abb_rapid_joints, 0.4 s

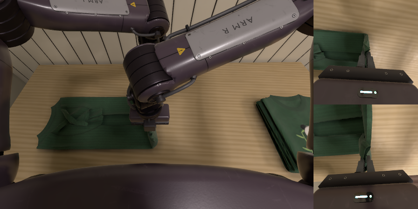R joints 117 9 -103 122 -68 18 23, 303 16 161, -1 0 -100, 1 -100 0, 6. L joints 113 10 -114 86 -72 24 -15, 503 14 163, 0 1 -100, 1 -100 -1, 5. Torso joints 705. Base. Head 0 58. Camera 125 -5 602, 53 0 -85, 0 -100 0
T_ROB_R: MoveAbsJ [117.1,8.6,-103.2,122.4,-68.4,18.2,23.5], vmax, fine, tool0;
T_ROB_R: g_MoveTo 6.3;
T_ROB_L: MoveAbsJ [112.7,9.6,-113.5,85.7,-72.5,23.6,-14.6], vmax, fine, tool0;
T_ROB_L: g_MoveTo 4.7;
Set_torso [705.4];
Set_base [0.0,0.0,0.0];
Set_head [-0.2,58.0];

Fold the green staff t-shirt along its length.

T_ROB_R: MoveAbsJ [117.1,8.9,-103.2,122.6,-68.4,18.1,23.4], vmax, fine, tool0;
T_ROB_R: g_MoveTo 6.9;
T_ROB_L: MoveAbsJ [112.7,9.5,-113.5,85.5,-72.4,23.7,-14.5], vmax, fine, tool0;
T_ROB_L: g_MoveTo 0.0;
Set_base [0.0,95.6,0.0];
Set_head [-0.3,57.9];
